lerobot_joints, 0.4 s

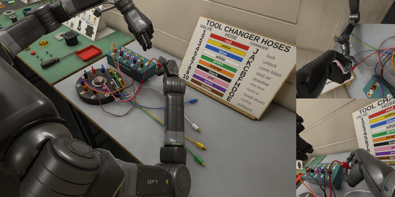R joints 36 22 -33 97 45 -41 59, 575 -8 126, 15 86 -48, 99 -9 13, 3, tips 17 34 106, 18 59 108, 6 45 63, -10 43 56, -22 42 51. L joints 89 29 -68 81 106 -75 -63, 528 39 243, 32 -11 -94, 31 95 0, 25, tips 15 -27 124, 24 -67 125, 7 -68 125, -10 -40 66, -22 -39 59. Torso joints 313. Base. Camera 17 -406 645, 53 43 -73, 64 -77 0
{"right_j1.pos": 36.3, "right_j2.pos": 21.8, "right_j3.pos": -33.4, "right_j4.pos": 96.7, "right_j5.pos": 45.2, "right_j6.pos": -41.3, "right_j7.pos": 58.8, "right_grip.pos": 3, "right_thumb_x.pos": 17.1, "right_thumb_y.pos": 34.1, "right_thumb_z.pos": 105.5, "right_index_x.pos": 18.3, "right_index_y.pos": 58.7, "right_index_z.pos": 107.6, "right_middle_x.pos": 6.2, "right_middle_y.pos": 44.8, "right_middle_z.pos": 62.8, "right_ring_x.pos": -9.9, "right_ring_y.pos": 42.9, "right_ring_z.pos": 55.6, "right_little_x.pos": -21.7, "right_little_y.pos": 41.6, "right_little_z.pos": 51.0, "left_j1.pos": 89.2, "left_j2.pos": 28.5, "left_j3.pos": -67.9, "left_j4.pos": 81.0, "left_j5.pos": 106.1, "left_j6.pos": -74.8, "left_j7.pos": -62.6, "left_grip.pos": 27, "left_thumb_x.pos": 15.0, "left_thumb_y.pos": -26.8, "left_thumb_z.pos": 124.4, "left_index_x.pos": 23.9, "left_index_y.pos": -66.9, "left_index_z.pos": 125.4, "left_middle_x.pos": 6.7, "left_middle_y.pos": -67.6, "left_middle_z.pos": 125.2, "left_ring_x.pos": -9.6, "left_ring_y.pos": -39.9, "left_ring_z.pos": 65.9, "left_little_x.pos": -21.6, "left_little_y.pos": -38.8, "left_little_z.pos": 59.4, "t1.pos": 313.4, "forward.pos": 0.0, "left.pos": 0.0, "turn_left.pos": 0.0}

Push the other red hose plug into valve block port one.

{"right_j1.pos": 27.1, "right_j2.pos": 13.3, "right_j3.pos": -26.8, "right_j4.pos": 100.2, "right_j5.pos": 37.5, "right_j6.pos": -34.2, "right_j7.pos": 68.2, "right_grip.pos": 0, "right_thumb_x.pos": 17.8, "right_thumb_y.pos": 41.1, "right_thumb_z.pos": 102.4, "right_index_x.pos": 19.8, "right_index_y.pos": 49.6, "right_index_z.pos": 103.0, "right_middle_x.pos": 6.2, "right_middle_y.pos": 44.9, "right_middle_z.pos": 62.7, "right_ring_x.pos": -10.1, "right_ring_y.pos": 42.7, "right_ring_z.pos": 55.6, "right_little_x.pos": -21.0, "right_little_y.pos": 40.8, "right_little_z.pos": 51.8, "left_j1.pos": 89.2, "left_j2.pos": 28.5, "left_j3.pos": -67.9, "left_j4.pos": 81.0, "left_j5.pos": 106.1, "left_j6.pos": -74.8, "left_j7.pos": -62.6, "left_grip.pos": 27, "left_thumb_x.pos": 15.0, "left_thumb_y.pos": -26.6, "left_thumb_z.pos": 124.4, "left_index_x.pos": 24.1, "left_index_y.pos": -66.2, "left_index_z.pos": 125.6, "left_middle_x.pos": 6.5, "left_middle_y.pos": -66.8, "left_middle_z.pos": 126.0, "left_ring_x.pos": -9.7, "left_ring_y.pos": -40.2, "left_ring_z.pos": 66.3, "left_little_x.pos": -21.6, "left_little_y.pos": -39.4, "left_little_z.pos": 59.4, "t1.pos": 313.4, "forward.pos": 0.0, "left.pos": 0.0, "turn_left.pos": 0.0}
